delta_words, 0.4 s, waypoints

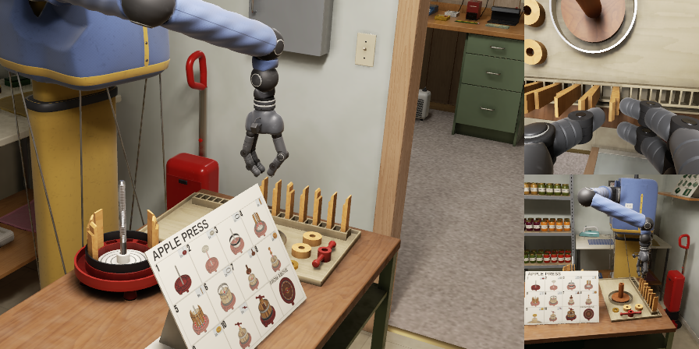R 44 786 1992, 5 100 -2, -90 6 42, 14, tips 0 -19 177, 15 18 178, -15 17 178. Camera 948, 2 37 93, 100 -5 0

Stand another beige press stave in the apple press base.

R down 29 away 1 tipaway 1t500500500i500500500m500500500
